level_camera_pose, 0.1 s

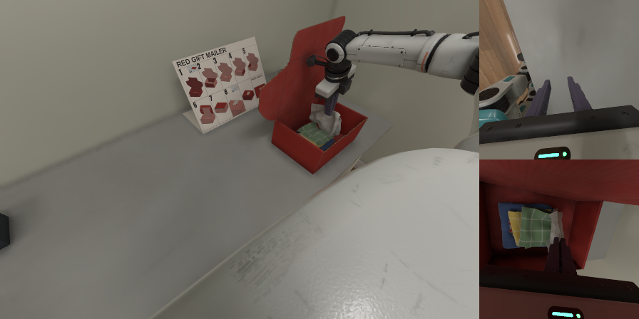R 338 436 607, 28 93 23, 72 -36 59, 2. L -406 419 -64, 14 98 11, -63 0 78, 40. Base. Head -36 50. Camera 581, 0 77 64, 100 0 0
R584609402528593523572464559002 L399605234514598511437500578040 B500500500 E500500

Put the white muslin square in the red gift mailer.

R582612400528593523572464559001
